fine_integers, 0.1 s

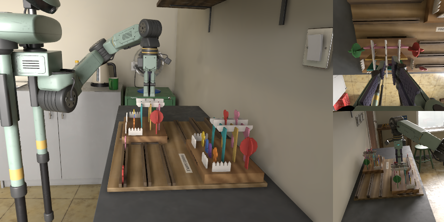R 578 8 185, 0 0 -100, -3 -100 0, 16. Base. Camera 501 -1075 386, 13 96 -25, 99 -13 3
57786,835,18499,31385,-532,41,1598,0,0,0

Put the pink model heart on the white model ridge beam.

56193,-2257,19182,31174,-3649,31,1600,-14,-22,-1
